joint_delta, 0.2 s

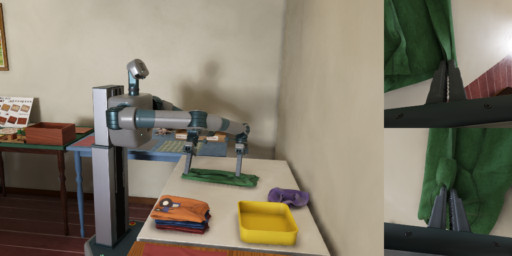R joints 93 -6 -112 55 -88 94 -121, 697 -10 821, 1 -42 -91, -2 91 -42, 6. L joints 64 31 -82 133 63 -67 100, 406 -46 810, 2 -57 -82, 2 -82 57, 4. Torso joints 624. Base. Camera 941 -1720 1472, -28 93 -22, 96 29 2

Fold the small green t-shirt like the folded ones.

R498499498500498498501501 L496502501500497505497496 B500500500
